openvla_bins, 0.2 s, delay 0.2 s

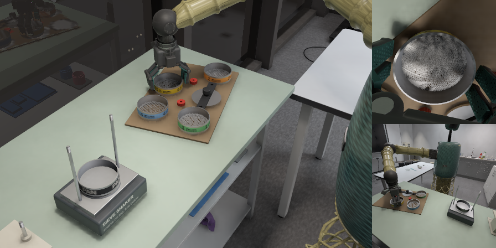R -63 -144 1479, 0 77 63, 94 -21 25, 112. Base. Camera 860, 1 -77 -64

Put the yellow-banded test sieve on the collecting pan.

128 128 128 128 128 128 216 128 128 128
